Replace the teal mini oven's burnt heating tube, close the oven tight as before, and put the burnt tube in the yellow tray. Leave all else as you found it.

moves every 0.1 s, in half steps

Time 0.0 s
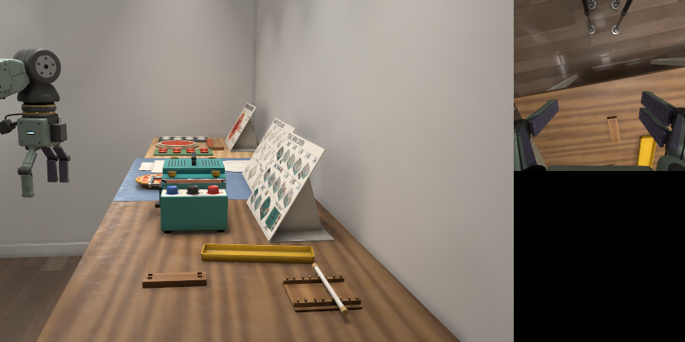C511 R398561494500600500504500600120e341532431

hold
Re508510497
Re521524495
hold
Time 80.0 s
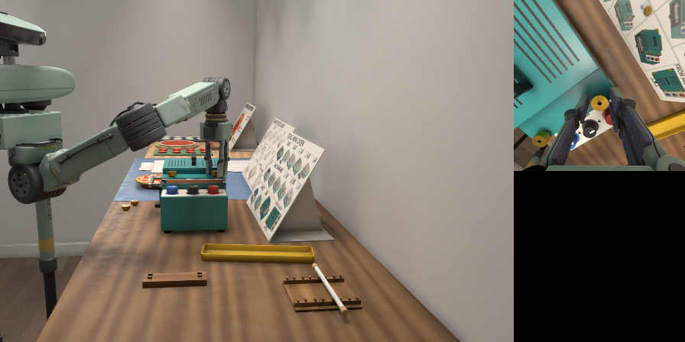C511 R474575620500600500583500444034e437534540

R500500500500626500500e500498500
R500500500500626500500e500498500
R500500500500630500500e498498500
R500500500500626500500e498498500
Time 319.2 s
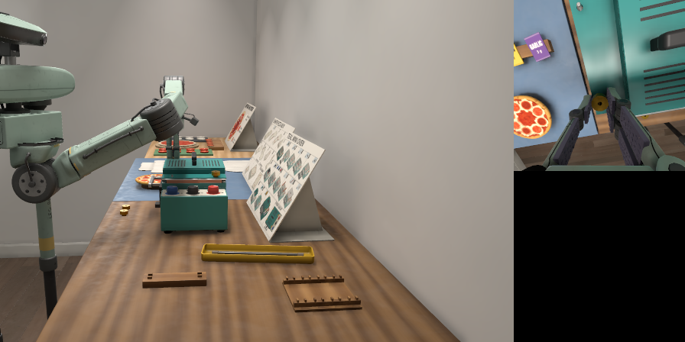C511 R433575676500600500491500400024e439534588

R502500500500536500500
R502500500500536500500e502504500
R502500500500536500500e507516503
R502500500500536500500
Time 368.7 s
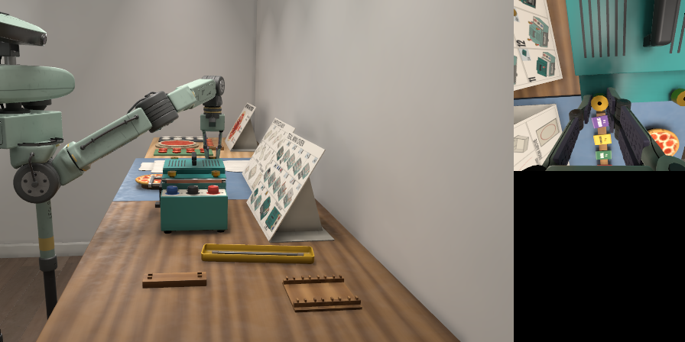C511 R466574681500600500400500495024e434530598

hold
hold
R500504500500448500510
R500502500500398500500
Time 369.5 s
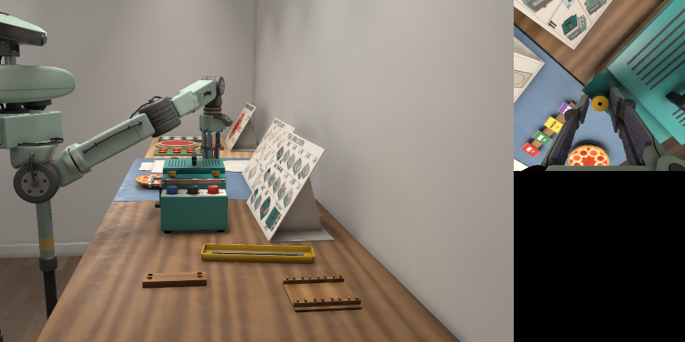C511 R466575681500600500448500415034e437534598

R500500500500374500500
R500500500500372500500
R500500500500374500500
R498500500500372500500
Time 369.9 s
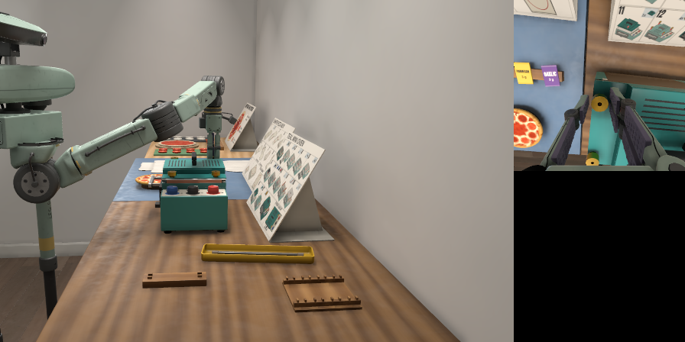C511 R466574681500600500535500406034e438537598

R498500500500374500500
R498500500500370500500
R500502500500372500500
R500502500500372500500
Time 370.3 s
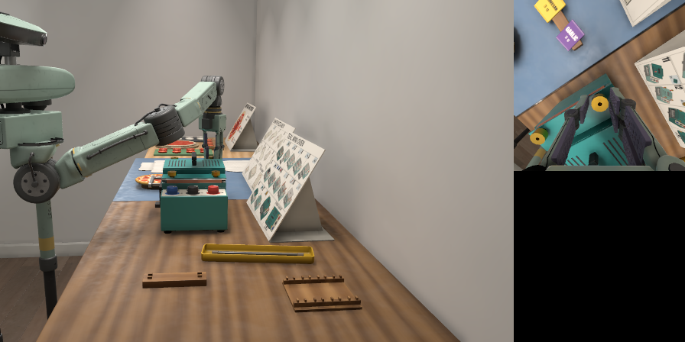C511 R465574681500600500595500469034e439540598

R500500500500374500500
R500500500500374500500
R500500500500374500500
R500500500500374500500
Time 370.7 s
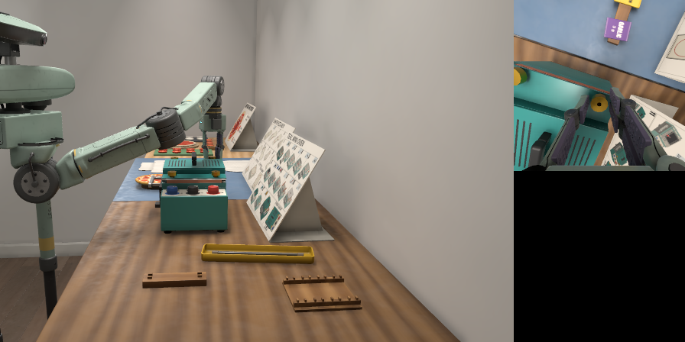C511 R465575681500600500584500554034e440542599

R500500500500372500500
R502500500500372500500
R500500500500374500500
R500500500500372500494
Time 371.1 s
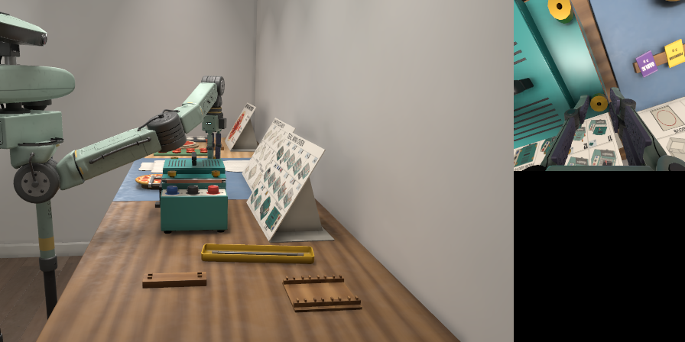C511 R465574681500600500511500599034e441544599

R500500500500370498500
R500500500500388500487
R500500500500474500500
R500500502500566500500
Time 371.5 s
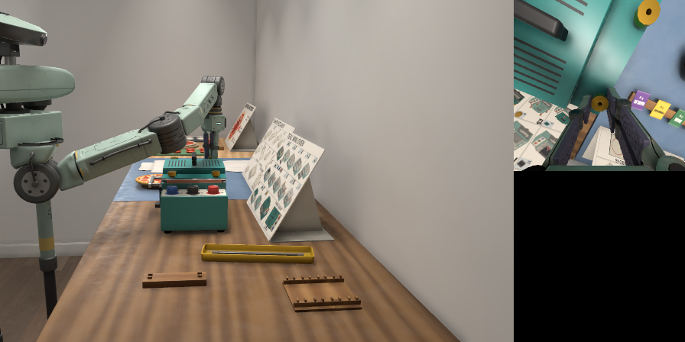C511 R465574681500600500448500586025e441545600

R500500500500616500500
R500500502500628500495
R500500502500632500500
R500500502500630500500
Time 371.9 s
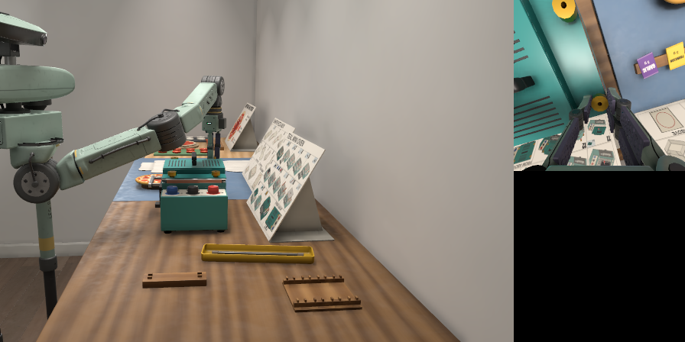C511 R465574681500600500530500595024e441543599

R500500502500628498500
R500500502500626498500e498496498
R500500502500626500500
R500500502502630500500
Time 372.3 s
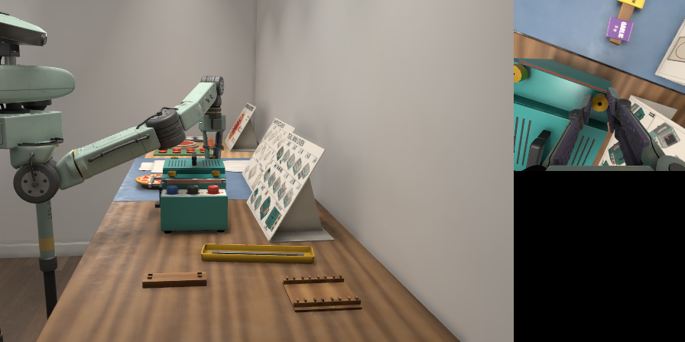C511 R465575681500600500593500537024e440542599

R500500502500630500500
R500500502500628500500
R500500502500628500500
R500502502500628498500
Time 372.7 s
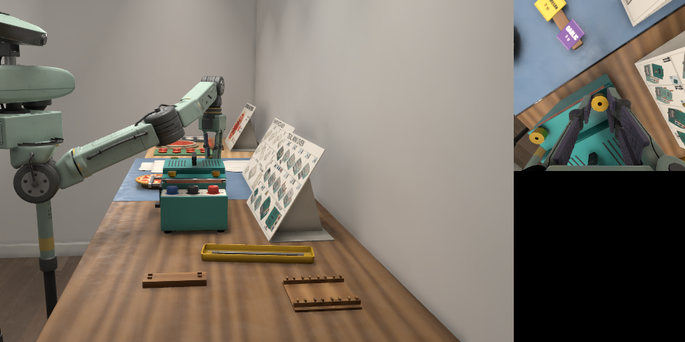C511 R465575681500600500586500449024e439539599

R500502502500626498500
R500502500500626500500
R500502500500626500500
R500502500500626500500
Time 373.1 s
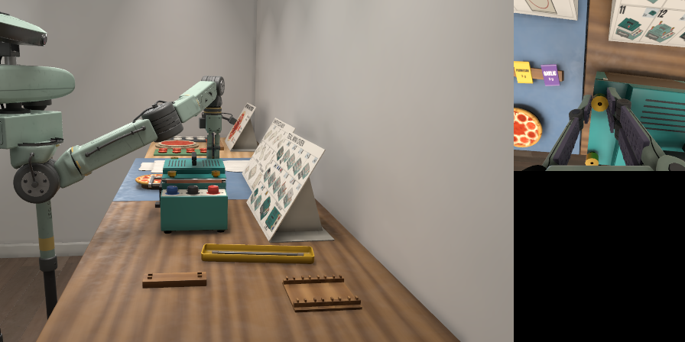C511 R465575681500600500514500401024e438536598

R500502500500626500500
R500502500500628500500
R500502500500628500500
R500502500500626500500
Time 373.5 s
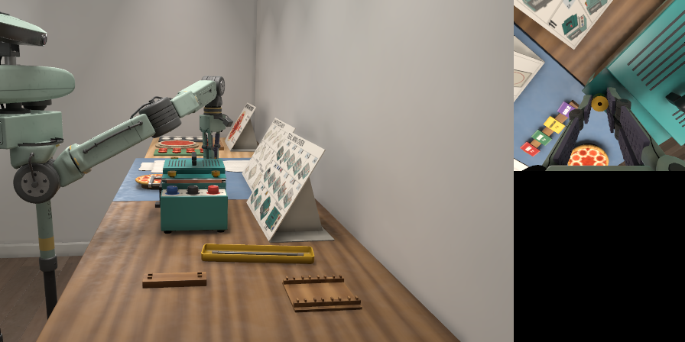C511 R466575681500600500431500428024e437533598

R500502500500626500500
R500502500500620500500
R500502500500576500500
R498502502500530500500
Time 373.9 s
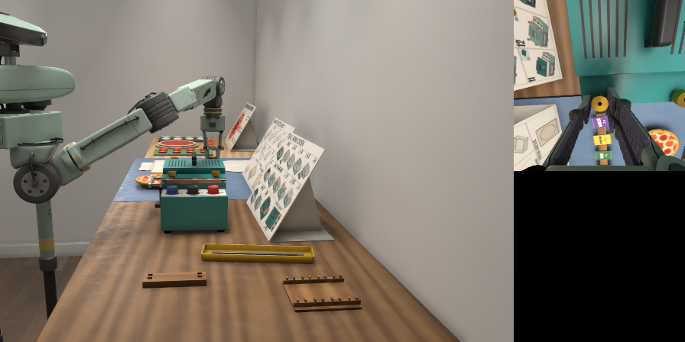C511 R466575681500600500400500495024e435530597

hold
hold
R500500502500450500510
R500498502500400500500
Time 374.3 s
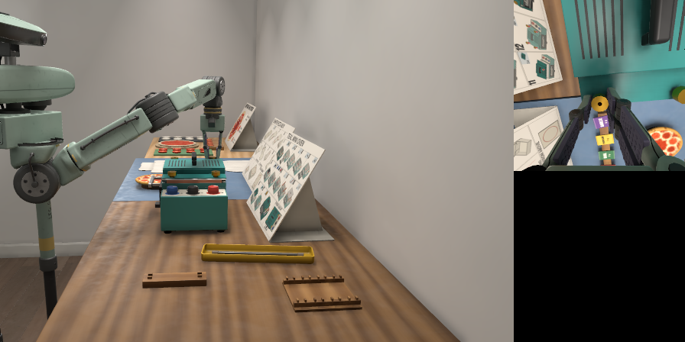C511 R466575681500600500401500487024e435530597

R500498502500374500500
R500498500500370500500
R500500500500372500500
R500500500500374498500
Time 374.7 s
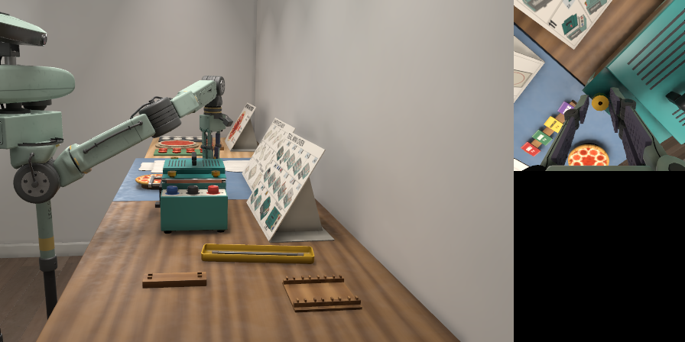C511 R466574681500600500448500414034e437534598

R500500500500374500500
R500498500500372500500
R500500500500372500500
R498500500500374500500
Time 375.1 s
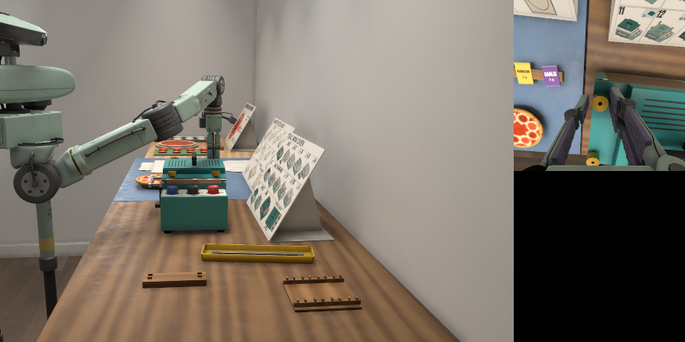C511 R465574681500600500535500406034e438537598

R500500500500374500500
R500500500500372500500
R500502500500370500500
R498500500500374500500
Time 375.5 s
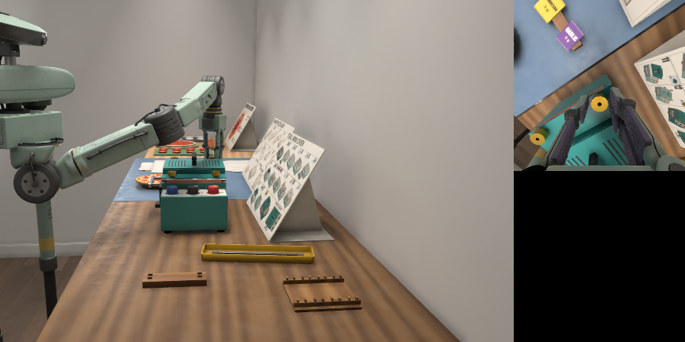C511 R465574681500600500595500469034e439540599

R500500500500374500500
R500500498500372500500
R500500500500372500500
R500500500500374500500
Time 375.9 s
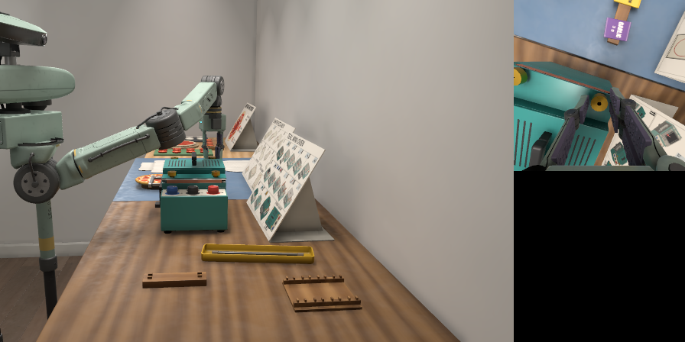C511 R465574681500600500584500554034e440542599

R500500500500372500500
R502502498500372500500
R500500500500372500500
R500500500500372498494
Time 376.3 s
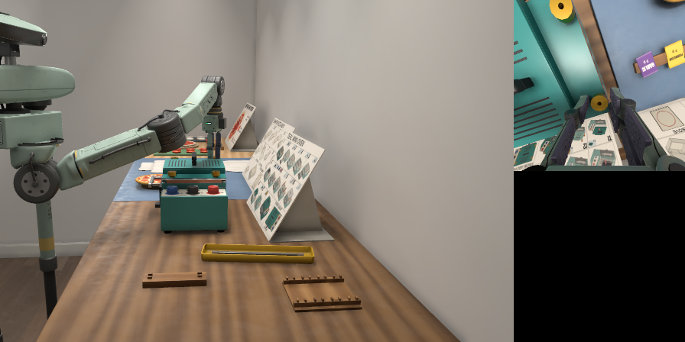C511 R465574681500600500510500600034e441544599

R500500500500374498500
R500500500498392500488
R500500500500472500500
R500500502500564500500
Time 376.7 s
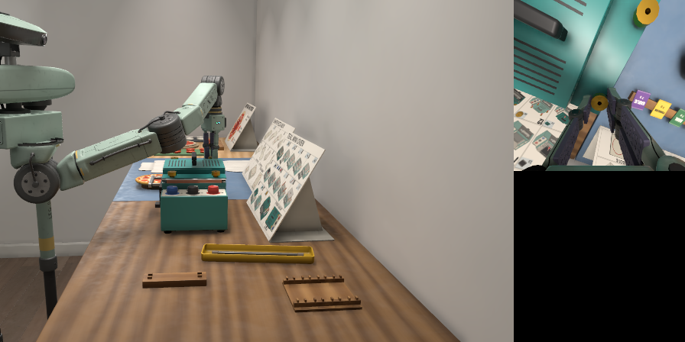C511 R466574681500600500449500586025e441545600

R500500500500616500500
R500500500500626500495
R498500500500628500500
R498500502500628500500
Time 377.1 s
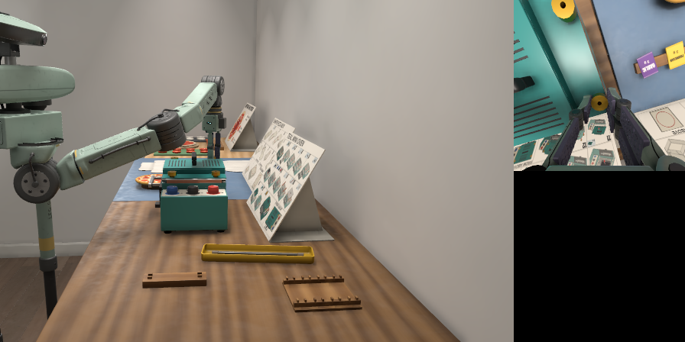C511 R465574681500600500530500595024e441543599

R498500502500628500500
R498500502500628500500e498496498
R500500502500628500500
R500500502500626500500
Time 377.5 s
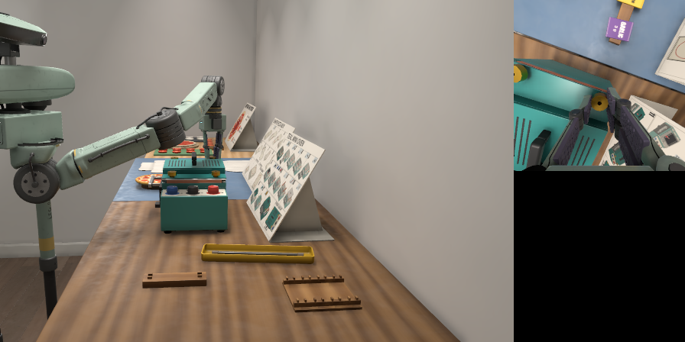C511 R465574681500600500593500537024e440542599

R500500502500628498500
R500500502500626498500
R500500502500628498500
R500500502500626500500
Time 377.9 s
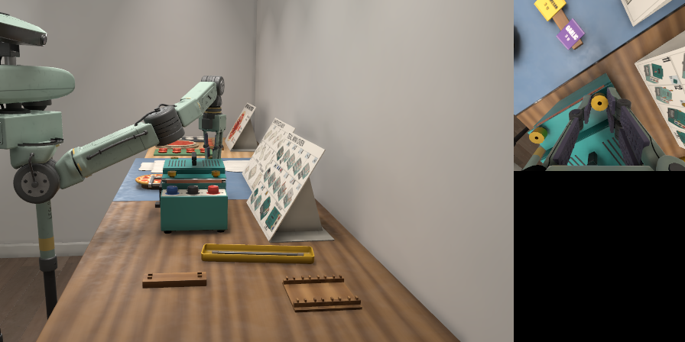C511 R465574681500600499586500450024e439539599

R500500502502628500500
R500500502500628498500
R500500502500626498500
R500500502500626500500
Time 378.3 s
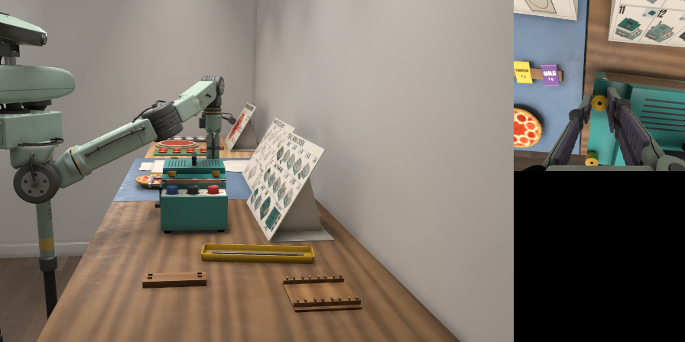C511 R465575681500600500514500401024e438536598

R500500502500626500500
R500500502500628500500
R500500502500626500500
R500500500500626498500
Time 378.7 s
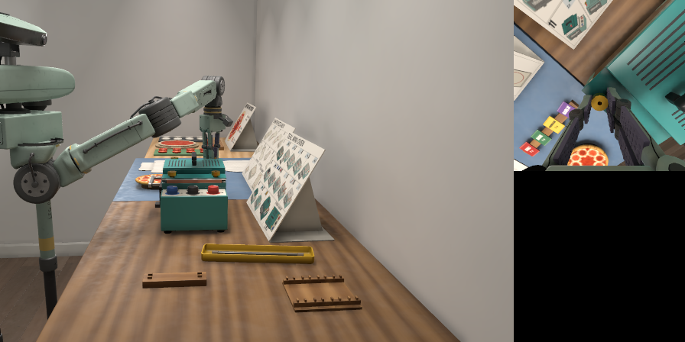C511 R465575681500600500431499428024e436533598

R500500500500626498500
R500500500500618500500
R500500500502576500500
R500500500500532500500
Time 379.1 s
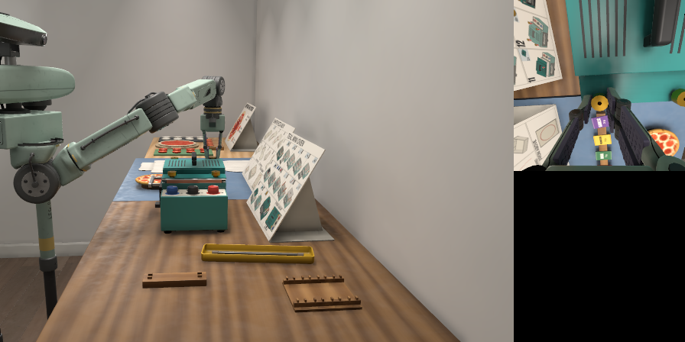C511 R466575681500600500400500495024e435530598

hold
hold
R500500500500450500510
R500500500500400500500
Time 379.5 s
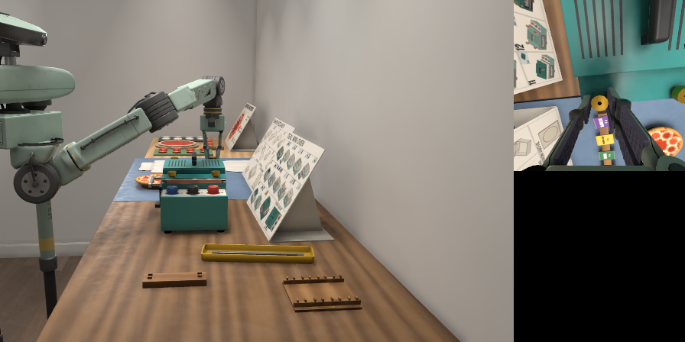C511 R466575681500600500401500487024e435530598

R500500500500374500500
R500500500500372500500
R500500500500372500500
R500500500500372500500
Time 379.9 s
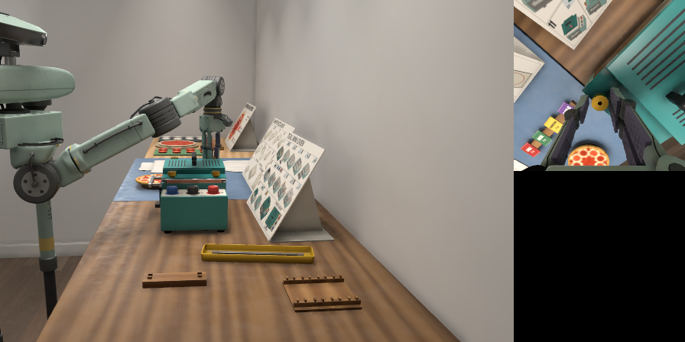C511 R465575681500600500448500414034e437534598

R500500500500374500500
R500502500500372500500
R500500500500370500500
R500500500500372500500
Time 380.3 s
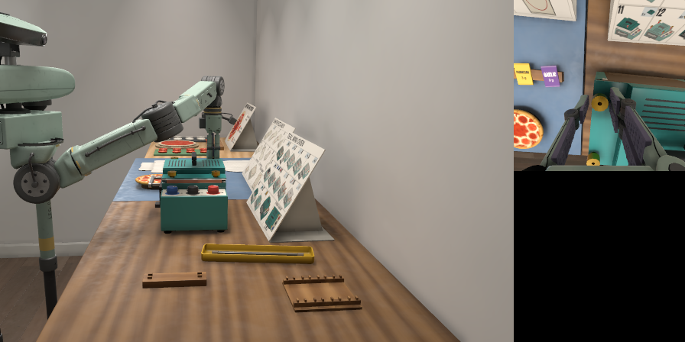C511 R465575681500600500534500406034e438537598

R500500500500372500500
R498502500500374500500
R500500500500374500500
R500500500500372500500
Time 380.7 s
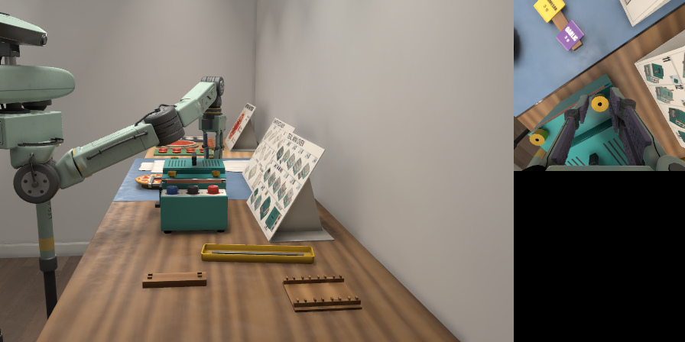C511 R465575681500600500595500469034e440540598

R500500500500374500500
R498502500500372500500
R500500500500374500500
R500500500500372500500
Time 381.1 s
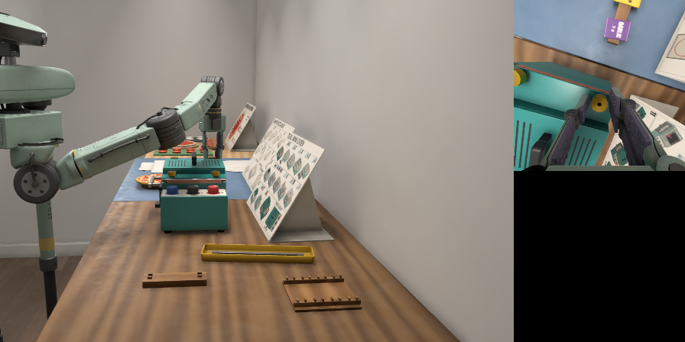C511 R465575681500600500585500553034e440542599

R500500500500370500500
R500500500500372500500
R500500500500374500500
R502500500500372498494
